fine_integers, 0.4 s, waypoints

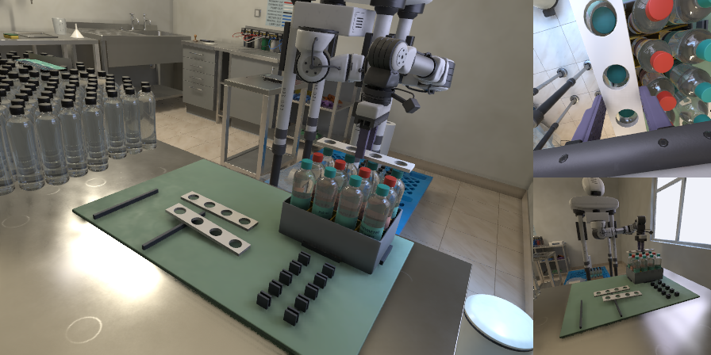R 488 291 231, 0 0 -100, 100 1 0, 45. Base. Camera 1297 517 513, -77 -47 -43, -56 82 11
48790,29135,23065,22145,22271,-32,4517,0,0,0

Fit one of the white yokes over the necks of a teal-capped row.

48790,29135,21065,22142,22277,110,3522,4,14,-3
